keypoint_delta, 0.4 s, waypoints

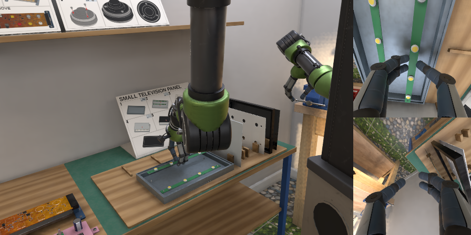R 481 303 1054, -1 97 24, -100 0 -3, 27, tips 0 -23 146, 12 22 147, -12 22 147. L -23 501 926, 3 100 -4, -58 5 81, 14, tips 0 17 145, 12 -14 146, -12 -14 147. Base. Camera 556, -2 33 94, 100 6 0

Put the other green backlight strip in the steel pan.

R500500499505500501496500501t500500500i500500500m500500500 L499515498511498490496500513t500496499i500503499m500503499 B500500500
